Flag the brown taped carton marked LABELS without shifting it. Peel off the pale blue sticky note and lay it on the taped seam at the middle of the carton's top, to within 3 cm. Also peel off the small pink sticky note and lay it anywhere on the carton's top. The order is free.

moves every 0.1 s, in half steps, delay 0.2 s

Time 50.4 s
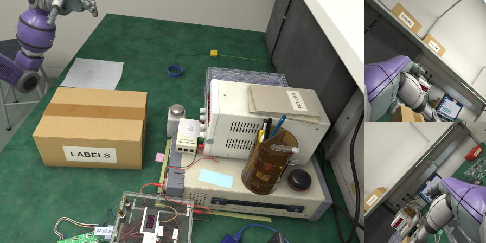C544 R367584300575507565566488425096t515488623i521606624m504606625r487607622e289652309 L431582441525510404409537480096t515512623i521394624m504394625r487393622e368654465

hold
Lm500502500
Li498500500m500519499r500511501
Li496500500m500544485r500542494
Li495500500m502554462r502563467
Lm502539457r503549448
Li498500500m502516471r502521458
Lr501502478
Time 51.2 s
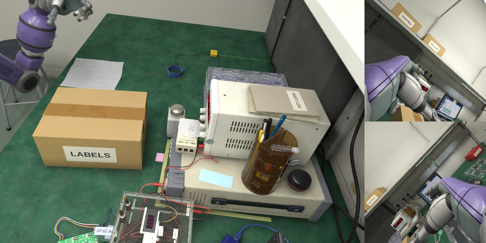C544 R367584300575507565566488425096t515488623i521606624m504606625r487607622e289652309 L431582441525510404409537480075t515512623i516395624m505449597r489452600e368654465

Lm500501494
Li500501500m500500495
L512504492500500502500t500494502i500506502r500500499
L530508481501500508500t500489501i500511501
L550514468501500514500t500489501i500515501
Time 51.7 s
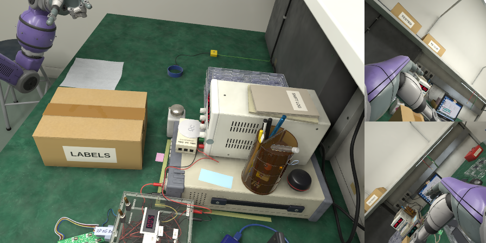C544 R367584300575507565566488425096t515488623i521606624m504606625r487607622e289652309 L432582441526510404409537480071t515512623i515396624m506457575r490460567e368654465

L568520457501500518500t500489500i500511500
L578522447500498520500t500489500i500510500
L583524444502496523500t500489500i500511500
L580524441502494521500t500489500i500511500e543480512
L580524437502490521500t500490500i500511500e548480506
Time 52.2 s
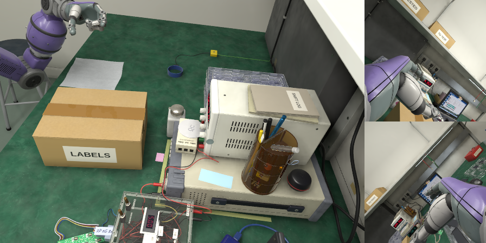C544 R367584300575507565566488425096t515488623i521606624m504606625r487607622e289652309 L448587431524514404405523480043t515494625i515415626m506457574r490460566e372651467

L576522436502486521500t500490500i500505500
L575522432503484519500t500491500i500505500
L569522431503482517500t500494499i500510498m500500499r500500499
L568522427505478517500t500500499i500503500m500499500
L565520422505474515500t500496499i500504499
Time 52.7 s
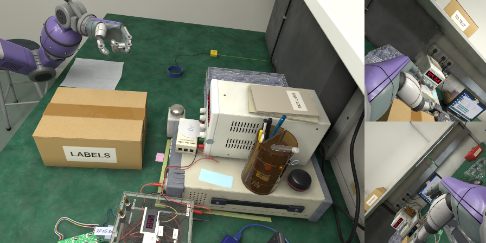C544 R367584300576507565566488425096t515488623i521606624m504606625r487607622e289652309 L469594414530521407405506471021t515478625i515428626m506457574r490460566e385645470

L561520417505470515500t500499500i500497500m500500501
L553518418506468513500
L547514419508466510500
L538512425509466508500
L531510428509468506500
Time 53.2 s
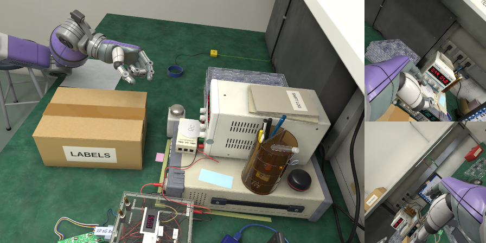C544 R367584300576507565566488425096t515488623i521606624m504606625r487607622e289652309 L485600393548531418414495449018t515476624i516430625m506457574r490460566e405636465

L525508437508470503500
L519508449508470503500e559456441
L516510454508472503500e544502412
L512508455506480503500e529530406
L509504463504486501500
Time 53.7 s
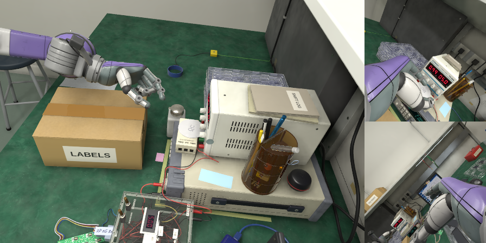C544 R367584300576507565566488425096t515488623i521606624m504606625r487607622e289652309 L493602377568539437433497426018t515476624i516430625m506457574r490460566e424619454

L504502478504492501500
L501500492
hold
hold
Le502486511
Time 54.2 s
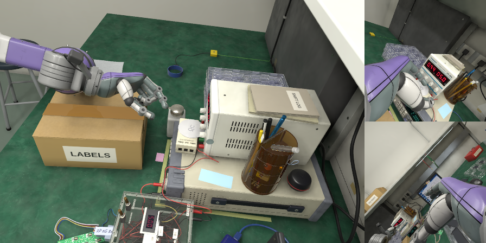C544 R367584300575507565566488425096t515488623i521606624m504606625r487607622e289652309 L495603371573541445441499420018t515476624i516430625m506457574r490460566e429623438

Le510458526
L500498500e512440535
Le511438532
L500500500e509438528
Le506446521
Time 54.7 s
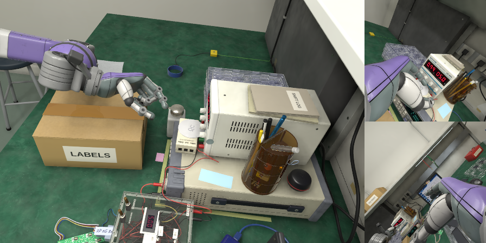C544 R367584300575507565566488425096t515488623i521606624m504606625r487607622e289652309 L495603371573541445440499420018t515476624i516430625m506457574r490460566e431616443

Le503456517
Le504456513
Le502464511
Le501470508
Le501470506
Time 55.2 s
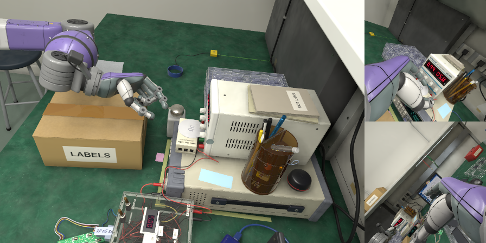C544 R367584300575507565566488425096t515488623i521606624m504606625r487607622e289652309 L495603371573541445441499420018t515476624i516430625m506457574r490460566e432602448

Le501472506
L500500500e499478506
Le499480504
Le501474504
hold
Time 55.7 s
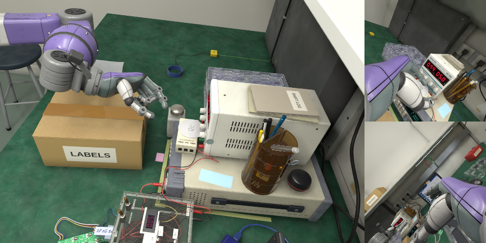C544 R367584300575507565566488425096t515488623i521606624m504606625r487607622e289651309 L495603371573541445440499420018t515476624i516430625m506457574r490460566e432595449

Re500500498 Le500480502
hold
Re500500502 Le498478502
Le500478502
Re500498502 Le498478502
